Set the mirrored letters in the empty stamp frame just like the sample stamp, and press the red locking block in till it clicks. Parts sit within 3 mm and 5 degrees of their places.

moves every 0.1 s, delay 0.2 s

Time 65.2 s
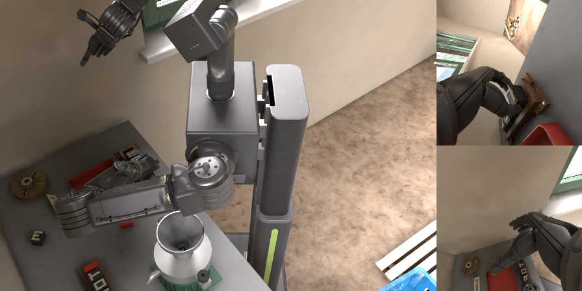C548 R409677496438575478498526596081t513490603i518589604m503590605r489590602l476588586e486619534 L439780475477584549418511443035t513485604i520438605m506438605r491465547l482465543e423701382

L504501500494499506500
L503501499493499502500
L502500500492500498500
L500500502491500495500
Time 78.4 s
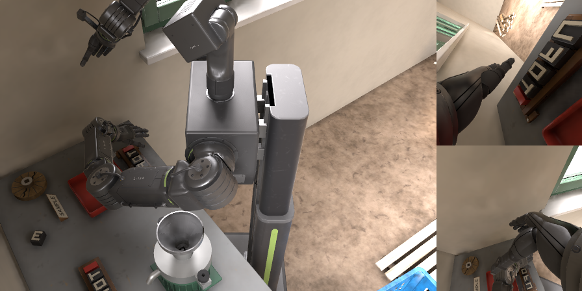C548 R409677496438575478498526596081t513490603i518589604m503590605r489590602l476588586e486619534 L419777503480594529418500442027t554417564i522382584m504374588r488386590l465405579e432718412

Lt487529510i493568520m501585490r505575496l510547507
Lt476537502i497558508m502571466r506571468l515563482
Lt477532495i500534499m503535462r504541455l512547465
Lt482522494l508519467
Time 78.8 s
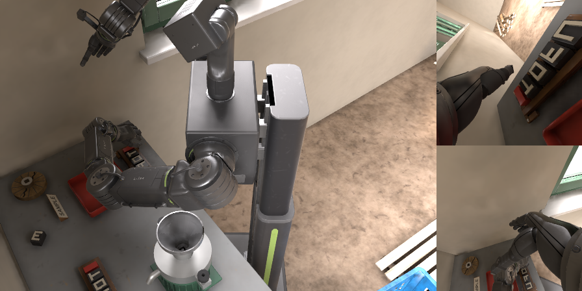C548 R409677496438575478498526596081t513490603i518589604m503590605r489590602l476588586e486619534 L419777503480594529418500442000t543429574i514421607m502429603r488425601l469420586e432718412

Lt492510497i500503499
Li501503499m500500496l501500495
L501501499t499501499i500502499r500501499
L501503499t499501499
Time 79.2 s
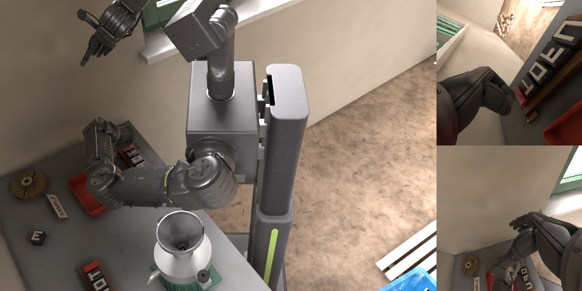C548 R409677496438575478498526596081t513490603i518589604m503590605r489590602l476588586e486619534 L419777503480594529418500442000t520461569i514457606m505464566r492466557l481467552e432718412

L501505499m500500499
L501505499t499500499i500499500
L501506499i500499500
L501506499i500499500
